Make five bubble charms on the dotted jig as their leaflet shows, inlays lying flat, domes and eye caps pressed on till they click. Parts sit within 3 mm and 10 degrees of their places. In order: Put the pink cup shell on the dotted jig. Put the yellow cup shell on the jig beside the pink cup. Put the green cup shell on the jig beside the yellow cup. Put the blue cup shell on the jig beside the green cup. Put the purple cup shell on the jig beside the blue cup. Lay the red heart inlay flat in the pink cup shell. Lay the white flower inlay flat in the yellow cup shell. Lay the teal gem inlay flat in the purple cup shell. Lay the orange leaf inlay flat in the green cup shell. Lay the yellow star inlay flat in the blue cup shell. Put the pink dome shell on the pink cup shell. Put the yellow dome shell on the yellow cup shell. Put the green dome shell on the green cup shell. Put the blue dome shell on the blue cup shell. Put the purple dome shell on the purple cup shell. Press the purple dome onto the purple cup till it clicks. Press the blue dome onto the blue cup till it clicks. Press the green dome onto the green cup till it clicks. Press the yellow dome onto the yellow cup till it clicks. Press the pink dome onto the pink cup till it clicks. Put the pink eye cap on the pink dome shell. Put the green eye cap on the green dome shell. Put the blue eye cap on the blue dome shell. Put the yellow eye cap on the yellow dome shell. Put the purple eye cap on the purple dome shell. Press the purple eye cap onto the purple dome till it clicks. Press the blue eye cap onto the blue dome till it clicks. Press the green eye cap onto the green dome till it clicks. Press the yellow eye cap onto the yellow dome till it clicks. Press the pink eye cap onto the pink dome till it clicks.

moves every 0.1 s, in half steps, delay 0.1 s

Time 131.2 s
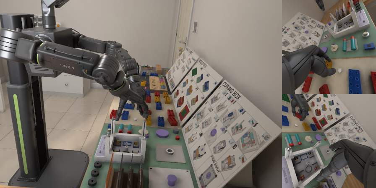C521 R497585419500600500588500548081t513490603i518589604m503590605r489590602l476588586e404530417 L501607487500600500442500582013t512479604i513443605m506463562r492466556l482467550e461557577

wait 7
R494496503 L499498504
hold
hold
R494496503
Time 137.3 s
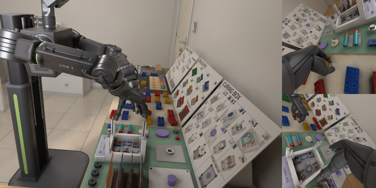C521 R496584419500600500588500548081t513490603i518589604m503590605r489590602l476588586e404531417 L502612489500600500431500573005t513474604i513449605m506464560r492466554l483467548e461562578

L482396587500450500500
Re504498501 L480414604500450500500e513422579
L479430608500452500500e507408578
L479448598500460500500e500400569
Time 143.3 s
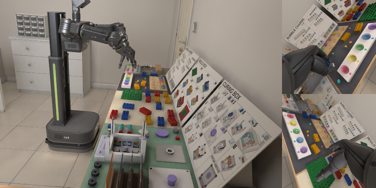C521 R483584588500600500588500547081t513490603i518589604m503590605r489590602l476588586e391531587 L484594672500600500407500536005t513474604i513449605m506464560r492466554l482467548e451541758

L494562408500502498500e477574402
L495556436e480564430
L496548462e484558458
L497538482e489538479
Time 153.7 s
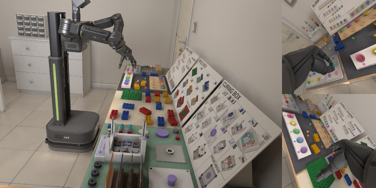C521 R483584588500600500588500547081t513490603i518589604m503590605r489590602l476588586e390531587 L478593694500600499404500473003t512472605i513448606m506464560r492466553l482467548e447523760

L477470520502478502500t502496499m500500499e475450483
Le486474490
L495492507500494502500
hold
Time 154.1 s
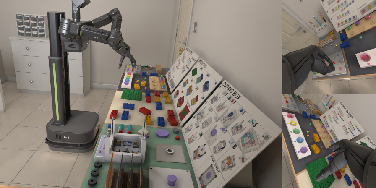C521 R483584588500600500588500547081t513490603i518589604m503590605r489590602l476588586e391531587 L474588697500600500407500462004t513472605i513449606m506464560r492466553l482467548e443513757

hold
hold
B502498496
B508492485
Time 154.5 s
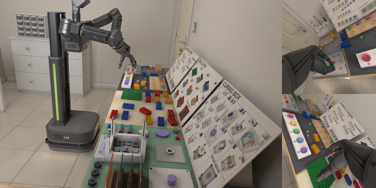C521 R483584588500600500588500547081t513490603i518589604m503590605r489590602l476588586e390531587 L474588697500600500408499461004t514472605i513449606m506464560r492466553l482467548e443513757

B517484469
Lt499496499 B525475453
B532467440
B536462431
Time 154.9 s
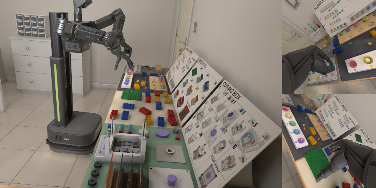C521 R477584569500600500592500538081t513490603i518589604m503590605r489590602l476588586e387531579 L480588679499600499404499471004t513472605i513449606m506464560r492466553l482467548e452513744

B538459426
B538459426
B536462431
B531468439
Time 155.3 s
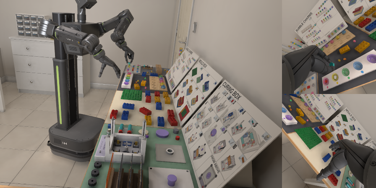C521 R459585529500600500598500518081t513490603i518589604m503590605r489590602l476588586e373531558 L484588636499600500400499491003t513472605i513449606m506464560r492466553l482467548e470513707

B525474452
B517483468
B508492485
hold
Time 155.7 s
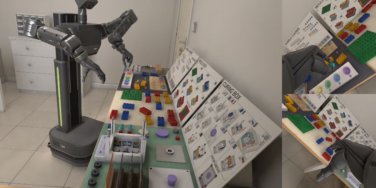C521 R445585508500600500600500506081t513490603i518589604m503590605r489590602l476588586e360531546 L482588611499600500400499503003t513472605i513449606m506464560r492466553l482467548e478512680

hold
hold
hold
hold
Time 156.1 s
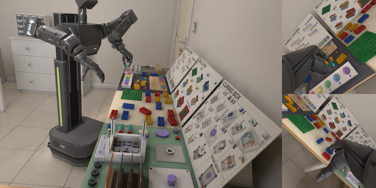C521 R444584509500600500600500506081t513490603i518589604m503590605r489590602l476588586e360531546 L482588612499600500400499503003t513472605i513449606m506464560r492466553l482467548e479513679

hold
hold
L498510504e497502492
L498524501e494504487
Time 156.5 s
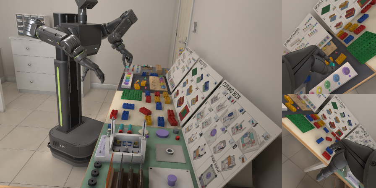C521 R445584509500600500600500506081t513490603i518589604m503590605r489590602l476588586e360531546 L482588611499600500400499503003t513472605i513449606m506464560r492466553l482467548e479513679

L498548501500502500500e496516479
L498566501500504500500e509540480
L497576502e520558482
L497576502499504498500e521566481
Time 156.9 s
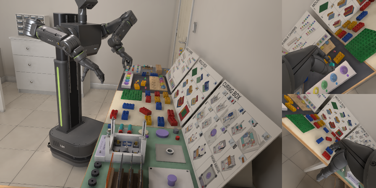C521 R444584508500600500600500506081t513490603i518589604m503590605r489590602l476588586e360531546 L482595611499600500400499504004t513472605i513449606m506464560r492466553l482467548e478514677

L497566502499504498500e519560485
L497552502e514550489
L497538502e509536492
L497526502e506526494
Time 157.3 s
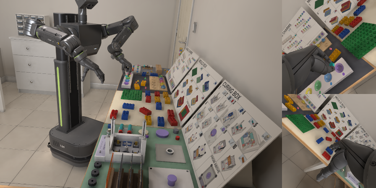C521 R445584509500600500600500506081t513490603i518589604m503590605r489590602l476588586e360531546 L482605611500600500400500506004t513472605i513449606m506464560r492466553l482467548e481523675

hold
hold
L499502503
hold
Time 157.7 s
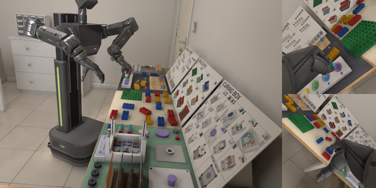C521 R445584509500600500600500506081t513490603i518589604m503590605r489590602l476588586e360531546 L482608611500600500400500506004t513472605i513449606m506464560r492466553l482467548e482526674

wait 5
L503510501e506520498
L506524501e508530497
L506532501500498500500e509540496
L504534502e509542496
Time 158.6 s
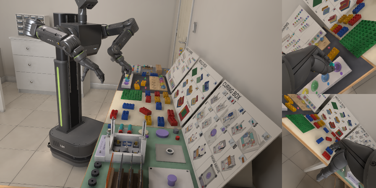C521 R444584509500600500600500506081t513490603i518589604m503590605r489590602l476588586e360531546 L482609611500600500400500506004t513472605i513449606m506464560r492466553l482467548e483528674

L501526502
L499520503
hold
hold
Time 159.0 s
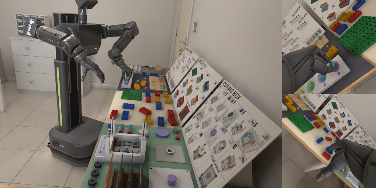C521 R445584509500600500600500506081t513490603i518589604m503590605r489590602l476588586e360531546 L483614611500600500400500505004t513472605i513449606m506464560r492466553l482467548e484533674

hold
hold
Lt500497499i500503499
Lt500499500i500501500
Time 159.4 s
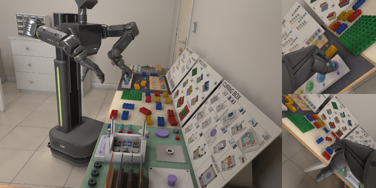C521 R445584509500600500600500506081t513490603i518589604m503590605r489590602l476588586e360531546 L483615611500600500400500505004t513472605i513449606m506464560r492466553l482467548e484534674

Lt500501500i500499500
Lt500501500i500499500
Lt500502500i500498500
Lt500502500i500497500
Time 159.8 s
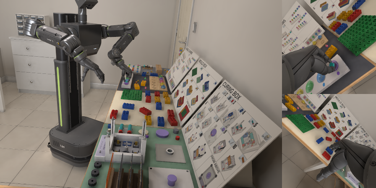C521 R445584509500600500600500506081t513490603i518589604m503590605r489590602l476588586e360531546 L483615611500600500400500505006t512474605i513447606m506464560r492466553l482467548e484534674

Lt500505500i499494500
Lt500503499i499497499m500500502r500500501l500500501
Li500499499r500500502
Ll500500502
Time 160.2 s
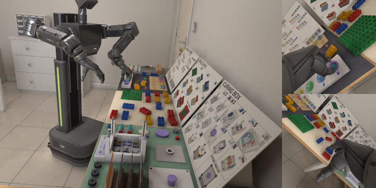C521 R445584509500600500600500506081t513490603i518589604m503590605r489590602l476588586e360531546 L483615611500600500400500505011t512478605i512443606m506464561r492466554l482467549e484534674

Lm499500501
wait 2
L499486503
L499470503500502500500e494472502
L504450509500508500500e490444511
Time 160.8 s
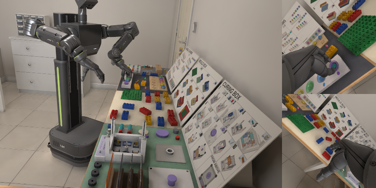C521 R445584509500600500600500506081t513490603i518589604m503590605r489590602l476588586e360531546 L483614611500600500400500506011t512478604i513444605m505464562r492466555l482467550e484533674

L511438521499516498500e490424525
L528440546500528500500e506422561
L547452572500538500500
L561470594500544500500
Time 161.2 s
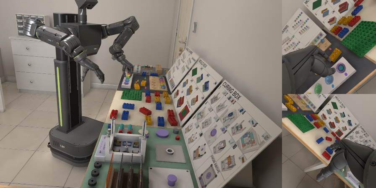C521 R444584508500600500600500506081t513490603i518589604m503590605r489590602l476588586e360531546 L485606614500600500401501514011t512478604i513444605m505464562r492466555l482467550e483524677

L568484604500548500500
L564496602500546500500
L556504590502542499500e534514637
L542512568502532499500e528532606
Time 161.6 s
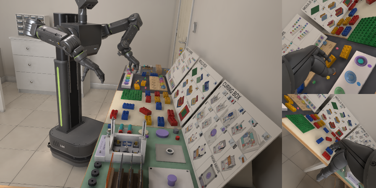C521 R445584509500600500600500506081t513490603i518589604m503590605r489590602l476588586e360531546 L496604630500600499409500540011t512478604i513444605m505464562r492466555l482467550e490519703

L528520546502522499500e522540571
L515522526e515534538
L506522513500506500500
hold
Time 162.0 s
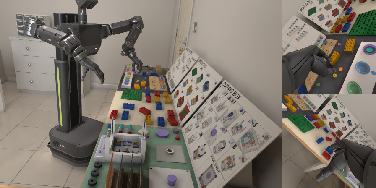C521 R445584509500600500600500506081t513490603i518589604m503590605r489590602l476588586e360531546 L500606636501600500413500549011t512478604i513444605m505464562r492466555l482467550e493523711

hold
L499502503
hold
hold
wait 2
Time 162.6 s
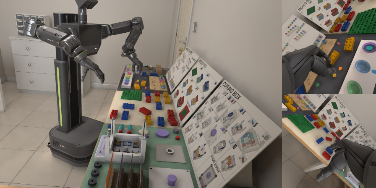C521 R445584509500600500600500506081t513490603i518589604m503590605r489590602l476588586e360531546 L500608636501600500413500549011t512478604i513444605m505464562r492466555l482467550e494525712

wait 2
L501498502500490500500
L501500502500480500500
L502500499498476501500
L500504500498476501500
L500516500
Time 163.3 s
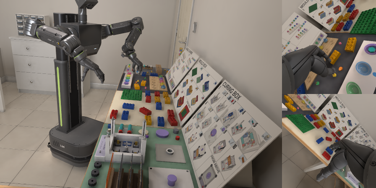C521 R445584509500600500600500506081t513490603i518589604m503590605r489590602l476588586e360531546 L500608636500600500410500543011t512478604i513444605m505464562r492466555l482467550e494526710

L501530502500490500500
L499542503e505528478
L499552503e506530480
L499554503e505532478
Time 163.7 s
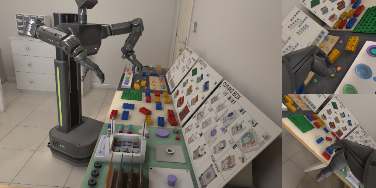C521 R445584509500600500600500506081t513490603i518589604m503590605r489590602l476588586e360531546 L500611635500600500407500536011t512478604i513444605m505464562r492466555l482467550e494529708

L499552503
L499546503
L498538504
L498528501
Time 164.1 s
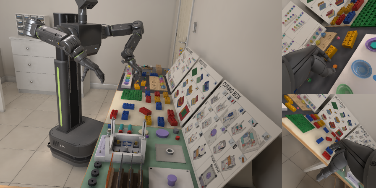C521 R445584509500600500600500506081t513490603i518589604m503590605r489590602l476588586e360531546 L500619635500600500407500536011t512478604i513444605m505464562r492466555l482467550e495533705

L499520503
hold
hold
hold
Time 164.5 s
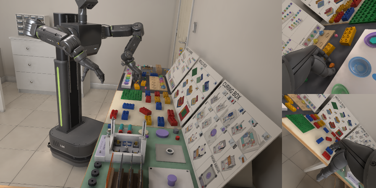C521 R445584509500600500600500506081t513490603i518589604m503590605r489590602l476588586e360531546 L500623635500600500407500536011t512478604i513444605m505464562r492466555l482467550e496536704

Lt500498500i500502500
Lt500496500i500505500
hold
Lt500496500i500506500
Li500506500
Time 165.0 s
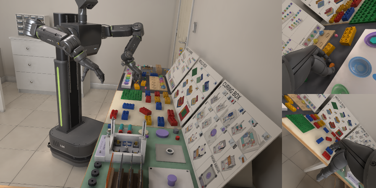C521 R445584509500600500600500506081t513490603i518589604m503590605r489590602l476588586e360531546 L500623635500600500407500536007t512475604i513446606m505464562r492466555l482467550e496536705

Lt500497501i501507500
Lt500497500i501508499
Lt500496500i501509499
Lt500497499i501506498
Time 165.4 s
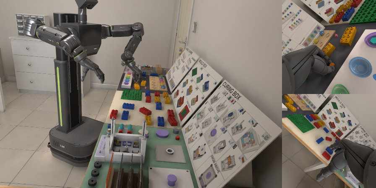C521 R444584509500600500600500506081t513490603i518589604m503590605r489590602l476588586e360531546 L500623635500600500407501536003t512472605i513450607m505464562r492466555l482467550e496536705

Li501505498m500500499r500500499l501500499
Li501505498m500500498r500500498l501500498
Lt501496499
hold
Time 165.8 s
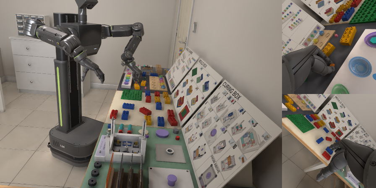C521 R444584509500600500600500506081t513490603i518589604m503590605r489590602l476588586e360531546 L500623635500600500407500536002t512474605i513453606m505464561r492466554l482467549e496536705

hold
L497500502
L497498502
L498494501
L499490503
L499478503
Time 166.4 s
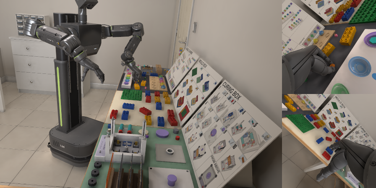C521 R445584509500600500600500506081t513490603i518589604m503590605r489590602l476588586e360531546 L500623635500600500407500536003t512475605i514454606m505464560r492466553l483467548e496536705

L499464503
L495438503500492500500e493458507
L489414505500484500500e487444506
L465402513500474500500e482428502
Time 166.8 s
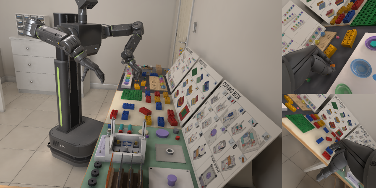C521 R445584509500600500600500506081t513490603i518589604m503590605r489590602l476588586e360531546 L500617636500600500406500535003t512475605i514454606m505464560r492466553l483467548e495531706

L440404522500468500500e470412484
L418434532500466500500e462408460
L410468534502468499500e456416440
L427502531503476501500e460440435
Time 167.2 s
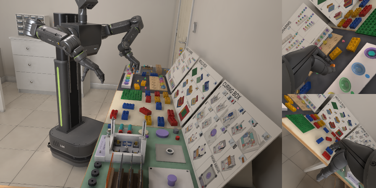C521 R445584509500600500600500506081t513490603i518589604m503590605r489590602l476588586e360531546 L493605638500600499402500522003t512475605i514454606m505464560r492466553l483467548e492521705

L452522522503482501500e474470445
L475528514
L488524508
L494516506
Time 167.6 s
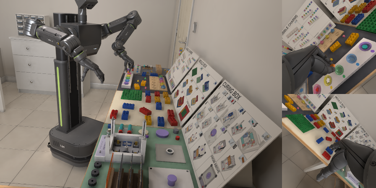C521 R444584509500600500600500506081t513490603i518589604m503590605r489590602l476588586e360531546 L484606641500600500401500511003t512475605i514454606m505464560r492466553l483467548e487514696

hold
hold
hold
hold
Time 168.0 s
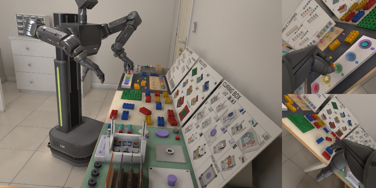C521 R445584509500600500600500506081t513490603i518589604m503590605r489590602l476588586e360531546 L484608641500600500400500510003t512475605i514454606m505464560r492466553l483467548e487515695

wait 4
L503512501498504501500
L506526501497506499500
L506534501
L504534502499506498500
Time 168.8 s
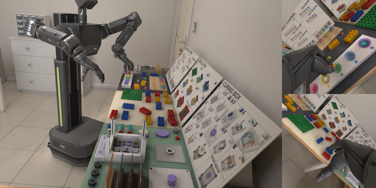C521 R444584509500600500600500506081t513490603i518589604m503590605r489590602l476588586e360531546 L484611641500600499401500512003t512475605i514454606m505464560r492466553l483467548e488518695

L501528502
L499520503500502500500
hold
hold
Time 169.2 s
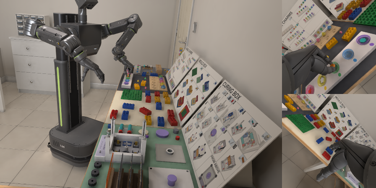C521 R445584509500600500600500506081t513490603i518589604m503590605r489590602l476588586e360531546 L485615641500600500401500514003t512475605i514454606m505464560r492466553l483467548e489520694

hold
hold
Lt501495499i500501499
Lt500498500i500501500
Lt500501500i500499500
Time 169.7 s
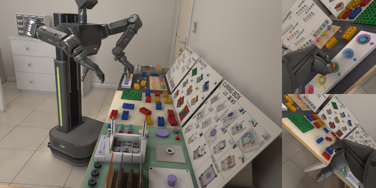C521 R445584509500600500600500506081t513490603i518589604m503590605r489590602l476588586e360531546 L485615641500600500401500514003t513475605i514454606m505464560r492466553l483467548e489521694

Lt500501500i500498501
Lt500502499i500498500
Lt500502499i499497500
Lt500505500i499493500
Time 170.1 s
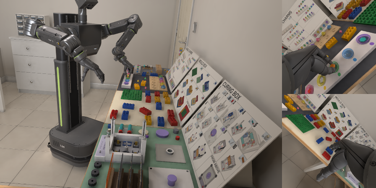C521 R445584509500600500600500506081t513490603i518589604m503590605r489590602l476588586e360531546 L485615641500600500401500514006t512477605i514453606m505464560r492466553l483467548e489521694

Lt500503500i499491500m500500501r500500501l500500501
Lt501500500i499494500m500500502r500500502
Lt501497499i500497499l500500501
Lt500496499l500500501
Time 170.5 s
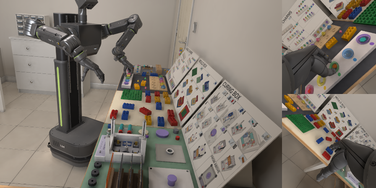C521 R445584509500600500600500506081t513490603i518589604m503590605r489590602l476588586e360531546 L485615641500600500401500514013t512480605i513446606m505464561r492466554l482467549e489521694

Lt500497500
hold
hold
L499486503
L499474503e492478505
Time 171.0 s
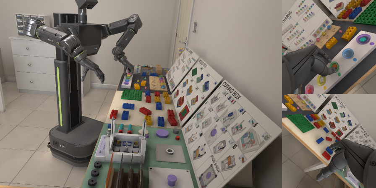C521 R445584509500600500600500506081t513490603i518589604m503590605r489590602l476588586e360531546 L485615641500600500401500514009t513476605i513445605m505464562r492466555l482467550e489521694

L495462503
L492458503
L492468503
L495480503
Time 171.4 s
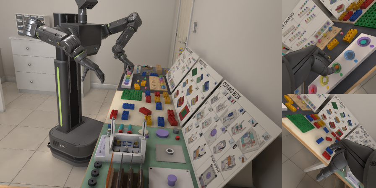C521 R445584509500600500600500506081t513490603i518589604m503590605r489590602l476588586e360531546 L484611641500600499401500514009t513476605i513445605m505464562r492466555l482467550e488517695

hold
hold
hold
hold
